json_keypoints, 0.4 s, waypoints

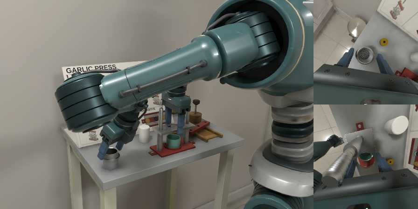R 362 -16 83, 0 0 -100, 94 -33 0, 60. L 438 217 58, 44 1 -90, 3 -100 0, 68. Base. Camera -137 752 473, 57 -76 -32, -79 -61 3
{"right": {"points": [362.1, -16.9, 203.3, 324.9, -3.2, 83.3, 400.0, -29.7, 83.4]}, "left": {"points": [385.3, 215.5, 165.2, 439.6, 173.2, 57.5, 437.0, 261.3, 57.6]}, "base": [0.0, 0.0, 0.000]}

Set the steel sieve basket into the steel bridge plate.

{"right": {"points": [362.1, -16.9, 202.3, 317.9, -0.7, 82.2, 407.1, -32.2, 82.4]}, "left": {"points": [385.0, 215.5, 165.3, 438.6, 199.0, 57.7, 437.5, 235.5, 57.7]}}
